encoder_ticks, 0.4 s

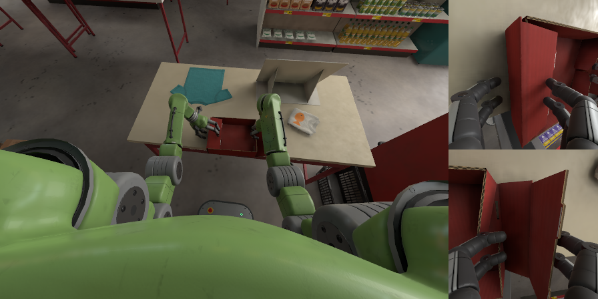R joints -10 -2 54 48 127 125 -130, 531 -163 53, 1 -16 -99, 7 -99 16, 49, tips 18 -32 130, 18 33 131, -18 33 131, -18 -35 131. L joints 8 -8 63 37 69 -117 123, 516 130 49, 0 -50 -87, 0 -87 50, 73, tips 18 45 147, 18 -45 146, -18 -45 147, -18 45 147. Torso joints 744. Base. Camera 91 6 768, 42 5 -91, 11 -99 0
1940,2021,2662,2595,3491,3471,571,49,18,-32,130,18,33,131,-18,33,131,-18,-35,131,2134,1952,2765,2467,2829,722,3450,73,18,45,147,18,-45,146,-18,-45,147,-18,45,147,744,0,0,2048

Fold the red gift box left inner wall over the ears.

1927,2022,2662,2593,3477,3472,582,46,18,-32,130,18,31,130,-18,30,130,-18,-37,132,2124,1949,2753,2475,2799,739,3444,73,19,44,147,18,-45,146,-18,-45,147,-18,27,147,743,0,0,2048
